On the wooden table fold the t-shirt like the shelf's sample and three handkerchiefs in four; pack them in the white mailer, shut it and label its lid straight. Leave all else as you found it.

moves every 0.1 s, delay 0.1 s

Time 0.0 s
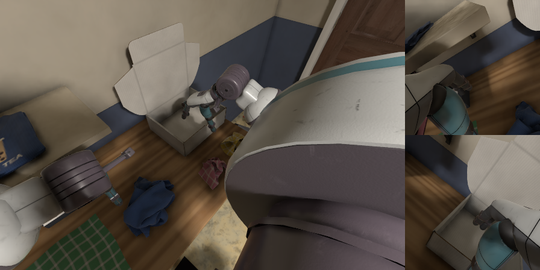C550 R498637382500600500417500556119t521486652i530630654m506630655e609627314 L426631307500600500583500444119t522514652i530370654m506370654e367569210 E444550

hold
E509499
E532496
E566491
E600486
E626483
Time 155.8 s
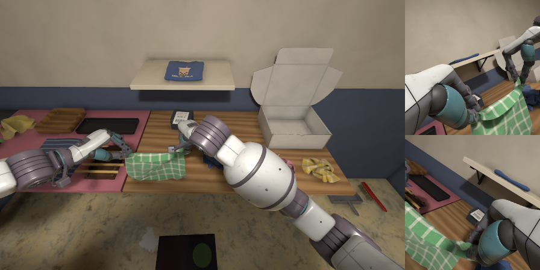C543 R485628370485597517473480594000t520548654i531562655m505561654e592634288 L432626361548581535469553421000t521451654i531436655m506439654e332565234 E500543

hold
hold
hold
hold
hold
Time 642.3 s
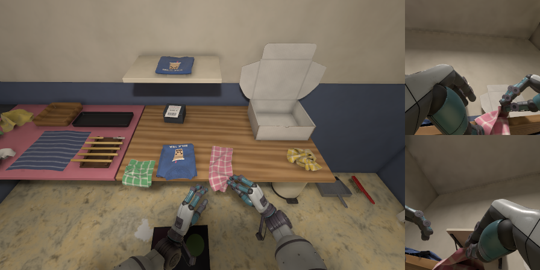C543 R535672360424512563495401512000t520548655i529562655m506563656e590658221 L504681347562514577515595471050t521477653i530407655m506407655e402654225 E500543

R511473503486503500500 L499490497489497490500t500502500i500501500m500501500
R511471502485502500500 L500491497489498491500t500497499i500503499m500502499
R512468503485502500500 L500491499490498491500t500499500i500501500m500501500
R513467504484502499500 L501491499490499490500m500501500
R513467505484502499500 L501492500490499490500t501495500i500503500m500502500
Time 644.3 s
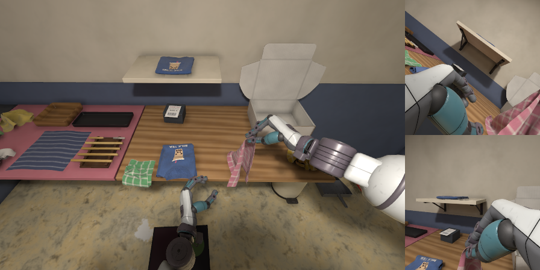C543 R545611371437570534496454589000t520548655i529562655m506563656e663581251 L509662349572518567565519426044t521474653i530410654m506410654e433659193 E500543

R496475506496501498500 L504493503490499488500e479501517
R497479505497500498500 L503493502492500491500
R498485502498500499500 L503495501495500494500
L502498500497500497500
R500498500 L501499500
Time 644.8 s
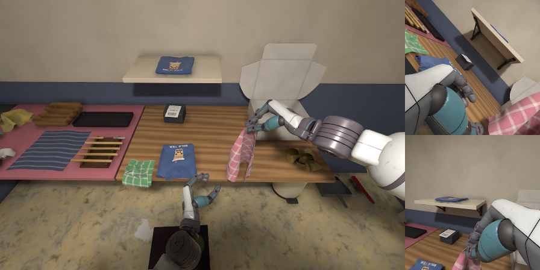C543 R544602373439573531496458591000t520548655i529562655m506563656e664574256 L511659350574515566567500425044t521474653i530410654m506410654e427659199 E500543

L499500500500500500500
hold
hold
hold
hold
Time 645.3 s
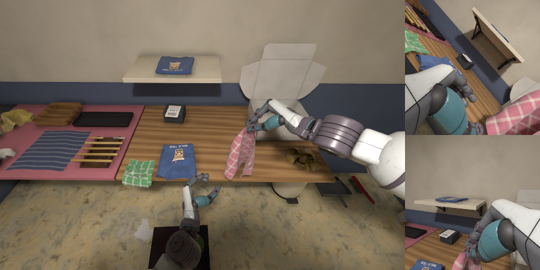C543 R544602373439573531496458591000t520548655i529562655m506563656e664575256 L511659350574515566567500425044t521474653i530410654m506410654e426659199 E500543

hold
hold
hold
hold
hold
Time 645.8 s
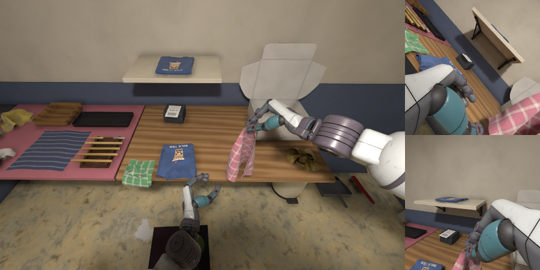C543 R544602373439573531496458591000t520548655i529562655m506563656e664575256 L511659350574515566567500425044t521474653i530410654m506410654e426659199 E500543

hold
hold
hold
hold
hold
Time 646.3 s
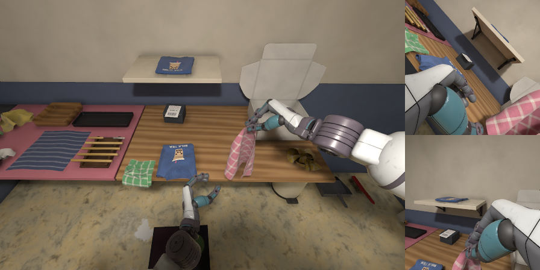C543 R544602373439573531496458591000t520548655i529562655m506563656e664575256 L511659350574515566567500425044t521474653i530410654m506410654e426659199 E500543

hold
hold
hold
hold
hold
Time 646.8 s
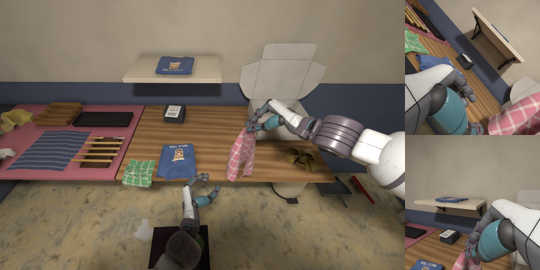C543 R544602373439573531496458591000t520548655i529562655m506563656e664575256 L511659350574515566567500425044t521474653i530410654m506410654e426659199 E500543

hold
hold
hold
hold
hold
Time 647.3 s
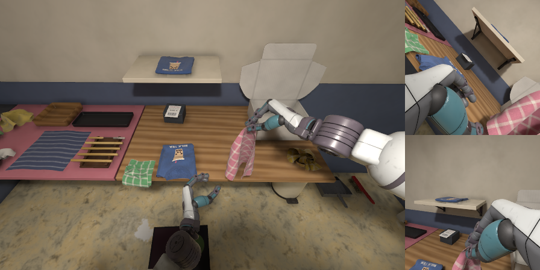C543 R544602373439573531496458591000t520548655i529562655m506563656e664575256 L511659350574515566567500425044t521474653i530410654m506410654e426659199 E500543

hold
hold
hold
hold
hold
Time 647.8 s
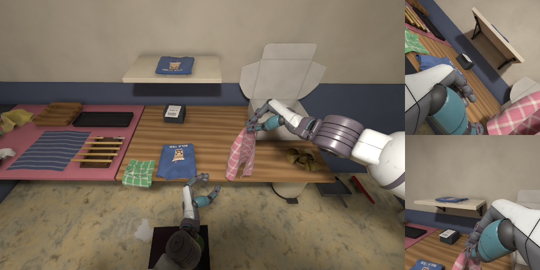C543 R544602373439573531496458591000t520548655i529562655m506563656e664575256 L511659350574515566567500425044t521474653i530410654m506410654e426659199 E500543

hold
hold
hold
R499498500500502499500 L500498500t500497500i500501500m500502500
R498497500500504499500 L500496500t500495500i500504500m500505500
R497495501500506500500 L500494500
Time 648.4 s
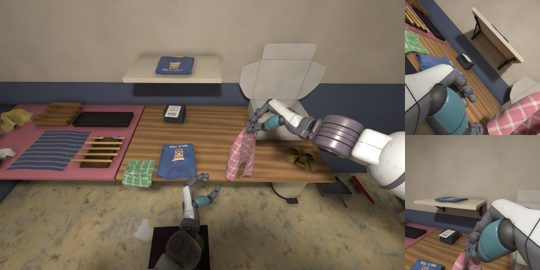C543 R544602373440573532497458591000t520548655i529562655m506563656e664575256 L511659350574515566567500425044t521474653i530410654m506410654e426659199 E500543

R498494502500508500500 L499494500i500504500
R497493502500509500500 L499493500t500497499i500501500
R497492501500509500500 L499492500t500499500
R497493501500509500500i500491496 L499492500t500498500i500501500
R497492502500509500500 L500492500t500495499i500504499m500502499
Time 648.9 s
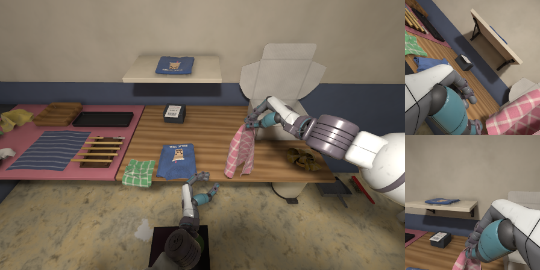C543 R543598374445573540511458590000t520548655i529562655m506563656e661581258 L510655350574515566567500425034t522468653i530414654m506414654e423659201 E500543

R496493502500509500500 L500493499t500501500i500501500m500500501
R497493502500509499500 L499492500
R496493501500509499500 L499492500m500499501
R496493501500509500500 L499492500
R496493502500509500500 L499493500
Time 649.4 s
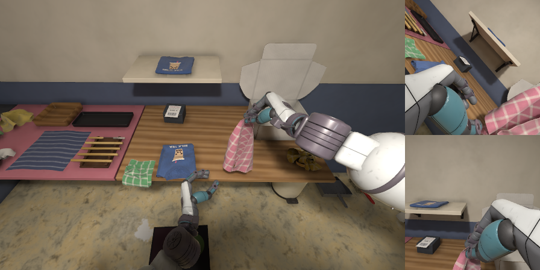C543 R541595375453573549525458587000t521548655i530562655m506563656e656588264 L510651350574515566567500425033t521469653i530415654m506414655e421659203 E500543

R497493502500509499500 L499492500
R497493502500508499500 L499492500
R496492502500508500500e488508516 L499492500
R496492502500509500500e486508517 L500493500
R496493501500509500500e484510518 L500493500
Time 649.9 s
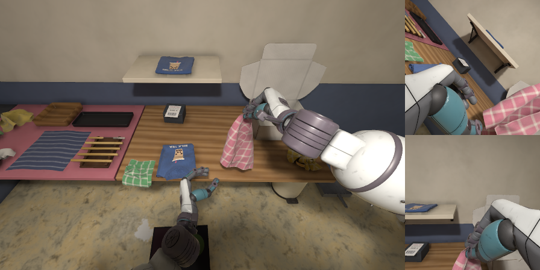C543 R540591376460573555538459583000t521548655i530562655m506563656e649593272 L509647350574515566567500425034t521469653i530415654m506415655e419658204 E500543

R496493502500509499500e484511518 L499493499
R496494502500509499500e483510519 L499493499
R496492502500509500500 L499491500
R497494501500509500500 L499493500
R497494502500507499500 L500494500501500500500
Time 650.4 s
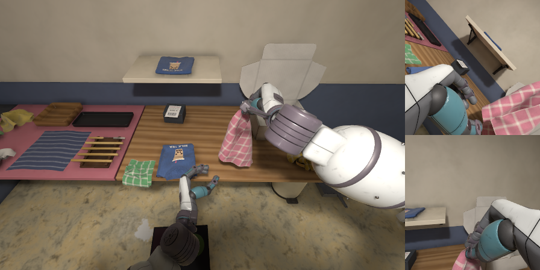C543 R539587378470573561551459576000t521548655i530562654m506563656e641598281 L509644349574515566567500425034t521469653i530415654m506415655e417658206 E500543

R497495501500505499500 L500495500
R499498500500503500500
hold
hold
hold
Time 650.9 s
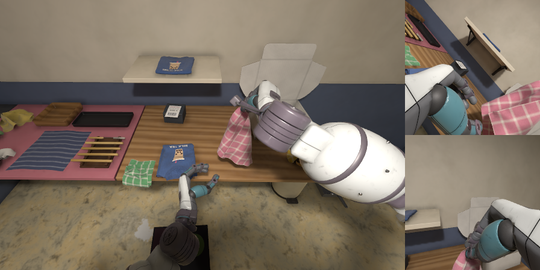C543 R538586378474573563555458572000t521548655i530562654m506563656e638599284 L509642349574515566567500425034t521469653i530415654m506415655e417658206 E500543

hold
hold
hold
hold
hold
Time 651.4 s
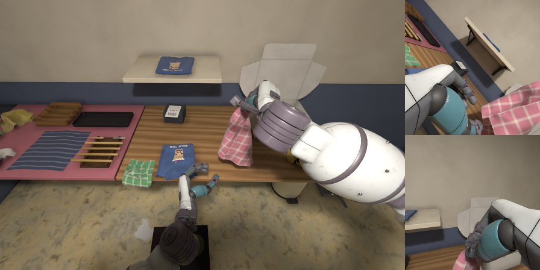C543 R538586378474573563555458572000t521548655i530562654m506563656e638599284 L509642349574515566567500425034t521469653i530415654m506415655e417658206 E500543

hold
hold
hold
hold
hold
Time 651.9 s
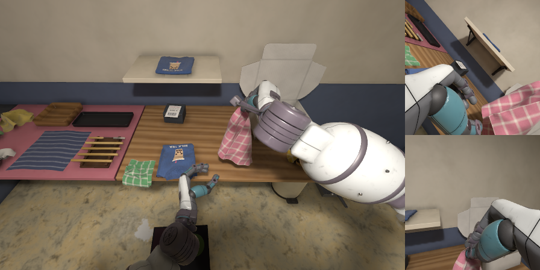C543 R538586378474573563555458572000t521548655i530562654m506563656e638599284 L509642349574515566567500425034t521469653i530415654m506415655e417658206 E500543

hold
hold
hold
hold
hold
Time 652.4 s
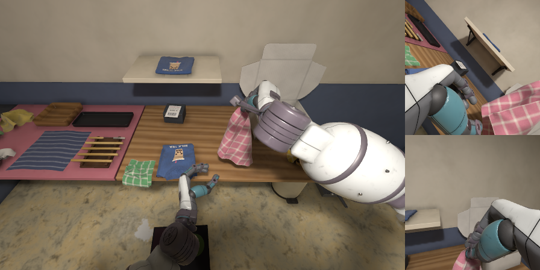C543 R538586378474573563555458572000t521548655i530562654m506563656e638599284 L509642349574515566567500425034t521469653i530415654m506415655e417658206 E500543

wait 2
L501498503499503501500
L502497506499506502500
L502495511498510503500
L503495513497513505500e456486546
L503492514498514505500e453480552
